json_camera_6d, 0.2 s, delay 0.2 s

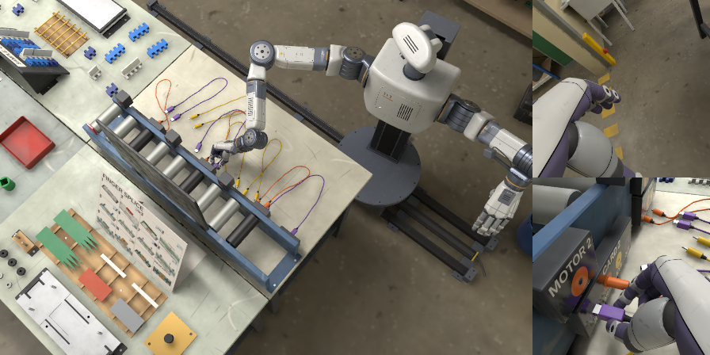R -198 -50 2000, -35 74 57, -78 -57 26, 4, tips 15 34 124, 16 60 126, 7 45 63, -10 43 56, -22 42 51. L 651 105 1515, 3 38 92, 52 -80 31, 96, tips 15 12 123, 21 -106 124, 4 -106 125, -13 -107 122, -28 -104 102. Base. Camera 1880, -3 -38 -93
{"right": {"position": [-0.198, -0.050, 2.000], "rotation": [-0.518, 0.350, -0.781, -0.780, -0.569, 0.262], "gripper": 0.004, "thumb": [0.015, 0.034, 0.124], "index": [0.016, 0.060, 0.126], "middle": [0.007, 0.045, 0.063], "ring": [-0.010, 0.043, 0.056], "little": [-0.022, 0.042, 0.051]}, "left": {"position": [0.651, 0.105, 1.515], "rotation": [-0.853, -0.472, 0.223, 0.521, -0.796, 0.307], "gripper": 0.096, "thumb": [0.015, 0.012, 0.123], "index": [0.021, -0.106, 0.124], "middle": [0.004, -0.106, 0.125], "ring": [-0.013, -0.107, 0.122], "little": [-0.028, -0.104, 0.102]}, "base": [0.000, 0.000, 0.000]}

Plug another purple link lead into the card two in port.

{"right": {"position": [-0.199, -0.047, 1.998], "rotation": [-0.524, 0.339, -0.781, -0.769, -0.582, 0.264], "gripper": 0.000, "thumb": [0.021, 0.069, 0.106], "index": [0.023, 0.023, 0.105], "middle": [0.007, 0.045, 0.063], "ring": [-0.010, 0.043, 0.057], "little": [-0.022, 0.041, 0.051]}, "left": {"position": [0.651, 0.106, 1.515], "rotation": [-0.853, -0.472, 0.223, 0.521, -0.797, 0.307], "gripper": 0.096, "thumb": [0.015, 0.012, 0.123], "index": [0.021, -0.106, 0.124], "middle": [0.004, -0.106, 0.125], "ring": [-0.013, -0.107, 0.122], "little": [-0.028, -0.104, 0.102]}, "base": [0.000, 0.000, 0.000]}
